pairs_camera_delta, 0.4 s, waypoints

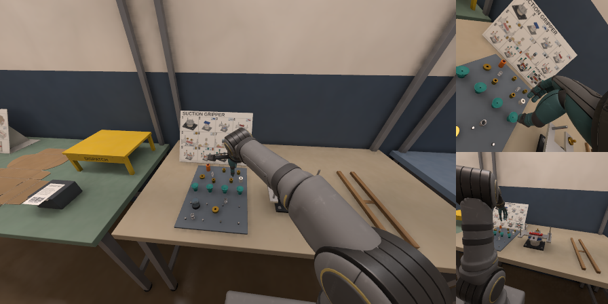R 19 68 595, -3 82 57, 8 -57 82, 36, tips 12 15 105, 18 63 105, 4 64 106. Base. Camera 563, 0 -82 -57

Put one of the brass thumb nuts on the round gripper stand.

position x=+0 y=+0 z=+0 grip=+1 thumb thumb_x=+0 thumb_y=-1 thumb_z=+0 index index_x=+0 index_y=+0 index_z=+0 middle middle_x=+0 middle_y=+0 middle_z=+0 | base forward=-4 left=+77 turn_left=-0.1
